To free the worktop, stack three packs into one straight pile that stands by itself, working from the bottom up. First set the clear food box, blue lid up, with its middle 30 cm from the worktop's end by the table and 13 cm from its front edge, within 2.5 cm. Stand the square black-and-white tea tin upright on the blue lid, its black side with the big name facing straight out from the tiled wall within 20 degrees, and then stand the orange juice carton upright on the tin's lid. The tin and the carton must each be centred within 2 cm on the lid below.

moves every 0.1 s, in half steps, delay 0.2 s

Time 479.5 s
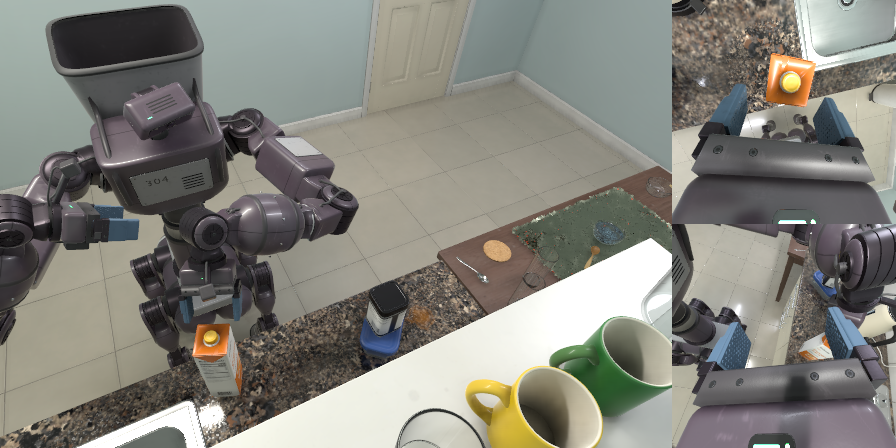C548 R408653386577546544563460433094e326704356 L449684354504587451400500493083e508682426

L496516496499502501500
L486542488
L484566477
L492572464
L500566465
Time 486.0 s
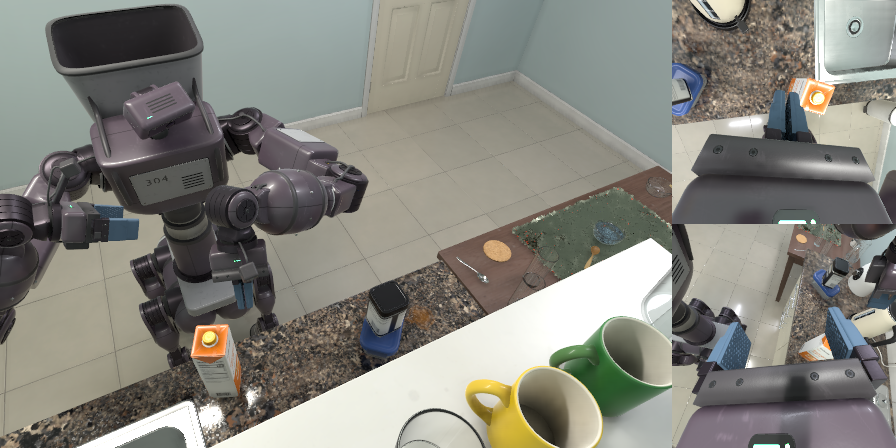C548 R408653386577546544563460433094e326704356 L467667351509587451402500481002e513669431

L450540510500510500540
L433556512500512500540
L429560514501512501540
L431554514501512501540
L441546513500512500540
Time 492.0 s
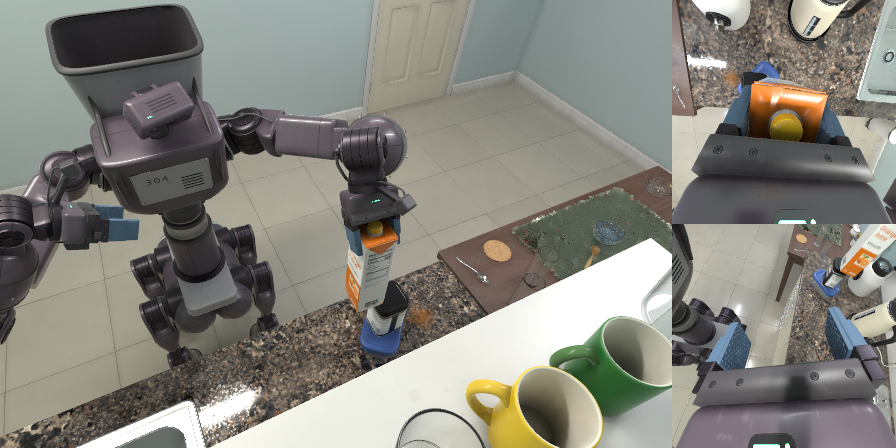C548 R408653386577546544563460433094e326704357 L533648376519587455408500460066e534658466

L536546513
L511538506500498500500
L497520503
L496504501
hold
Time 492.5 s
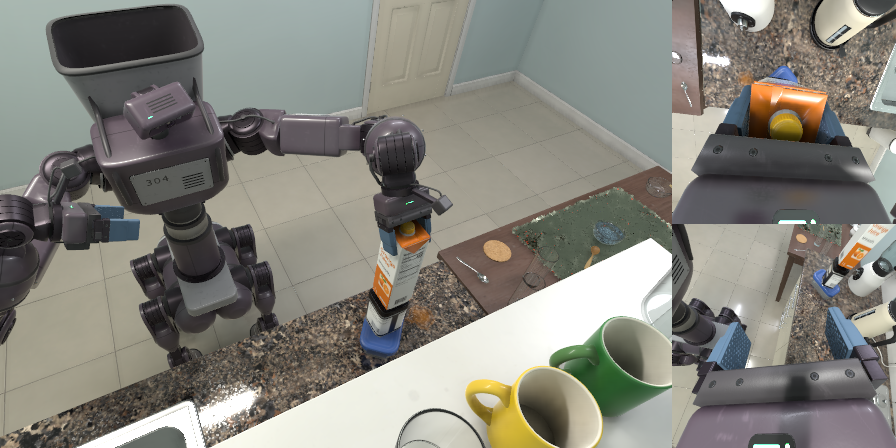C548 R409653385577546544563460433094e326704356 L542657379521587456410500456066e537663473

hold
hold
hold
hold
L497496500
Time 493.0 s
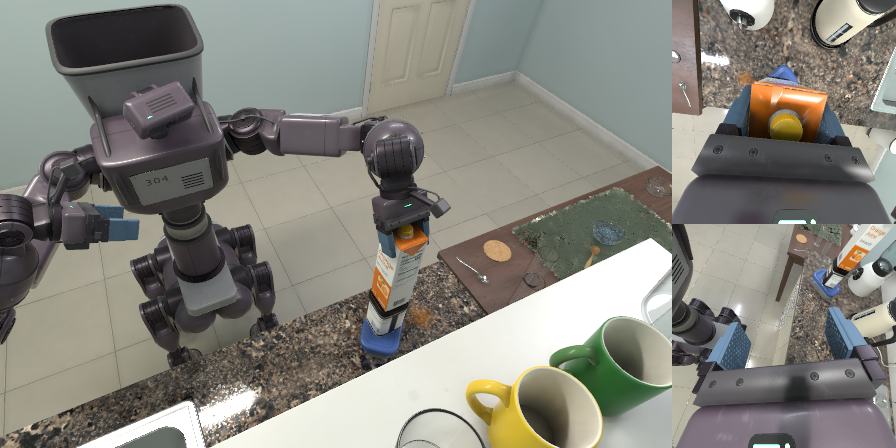C548 R408653386577546544563460433094e326704357 L542657379521587456410500456066e537663473

hold
L499496501
hold
hold
L501504501
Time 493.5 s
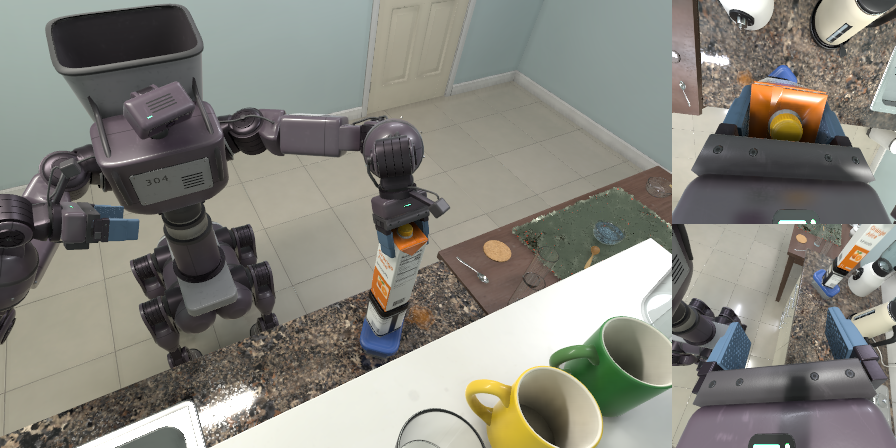C548 R408653386577546544563460433094e326704357 L542657379521587456410500456066e537663473

L503512500500500500528
L501510501
hold
hold
hold
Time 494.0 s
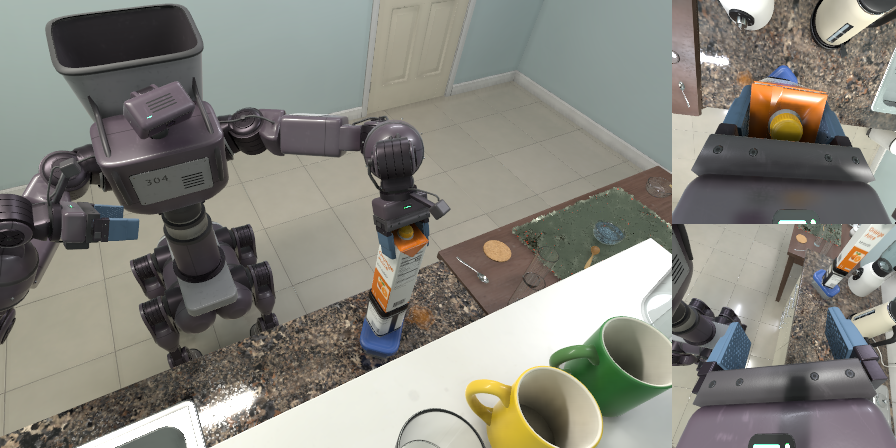C548 R408653386577546544563460433094e326704357 L542658379521587456410499456073e537664474

hold
hold
hold
hold
hold
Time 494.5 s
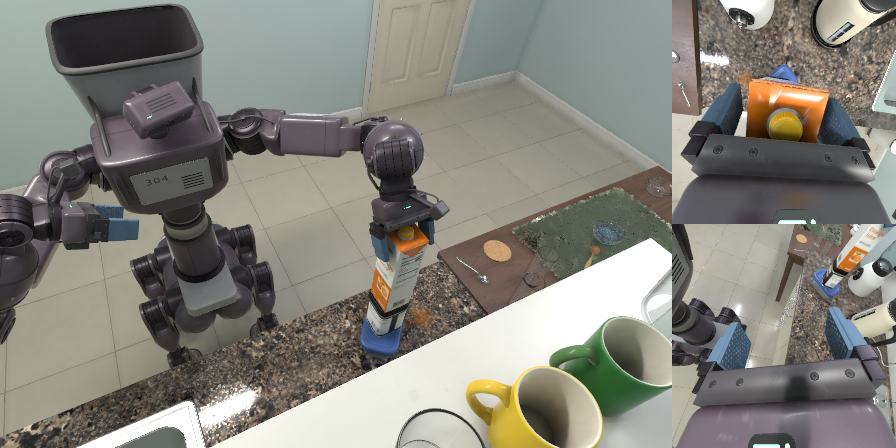C548 R408653386577546544563460433094e326704357 L542659379521587456410500456094e537664474

hold
L492466515
L484432533
L475410547
L469414555501500499500e495452521
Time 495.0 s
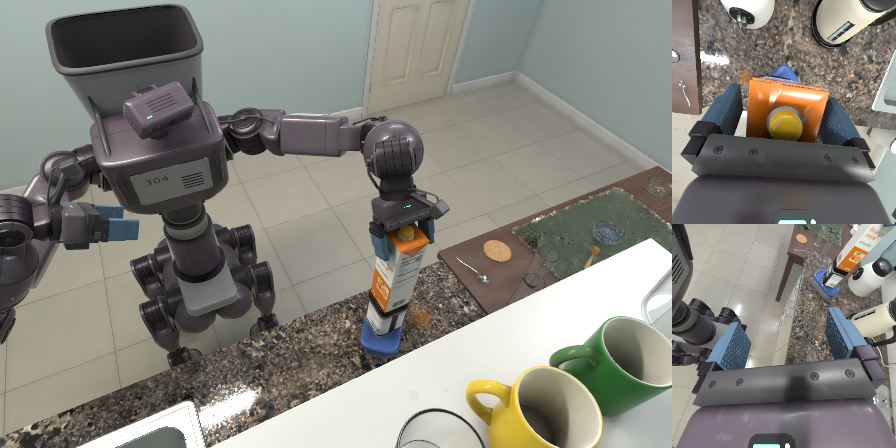C548 R409653385577546544563460433094e326704356 L541652382521587456410500456094e537661474

L460430563e497450541
L451450571e499456555
L448466571e500466559
L455484560e501480548
L474498531
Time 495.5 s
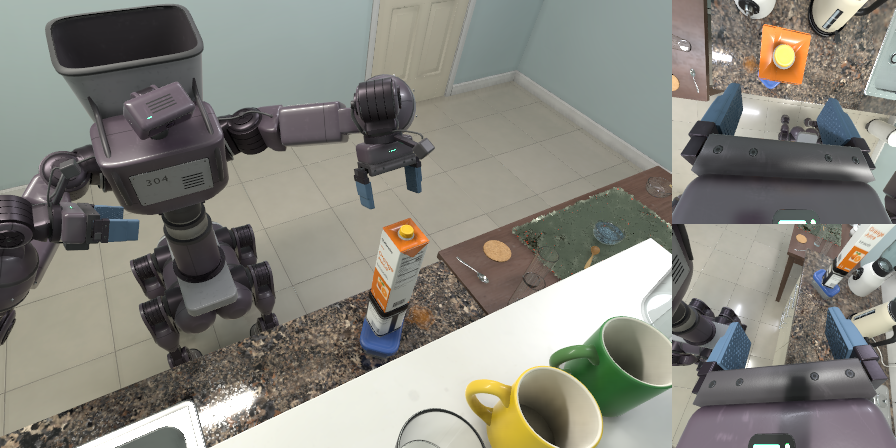C548 R408652386577546544563460433094e326704357 L529635400522587456410500456094e536649486

hold
hold
hold
hold
hold
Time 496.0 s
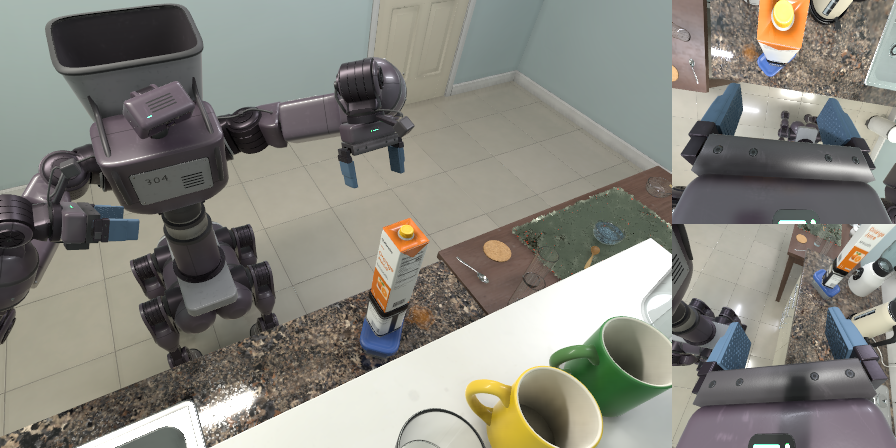C548 R408653386577546544563460433094e326704357 L526635404522587456410500456094e536648489

L500500500
hold
hold
hold
hold
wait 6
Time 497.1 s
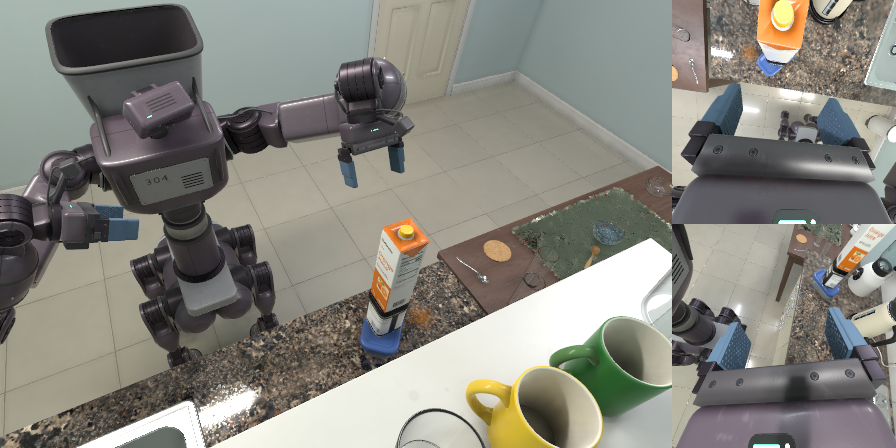C548 R408653386577546544563460433094e326704357 L526635404522587456410500456094e536648489

done
